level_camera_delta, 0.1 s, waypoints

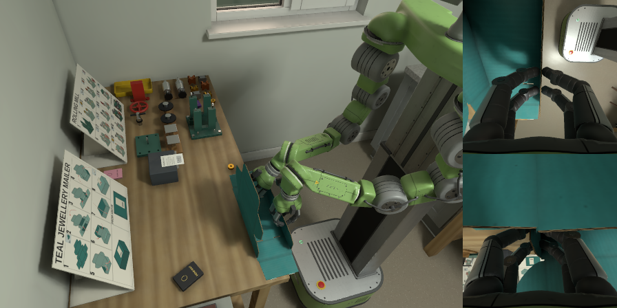R 92 1000 729, -58 79 -18, 26 -3 -96, 0, tips 18 -16 144, 18 -3 141, -18 4 145, -18 -8 146. L 222 979 612, 0 100 0, 96 0 26, 2, tips 18 10 144, 18 -8 144, -18 -8 144, -18 10 145. Base. Camera 1893, 3 72 69, 100 -4 0

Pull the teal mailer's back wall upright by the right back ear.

R501505501500500500500t500512494i500483489m500473482r500531480 L500500500500500501519t500510501i500489501m500489501r500510501 B500500500
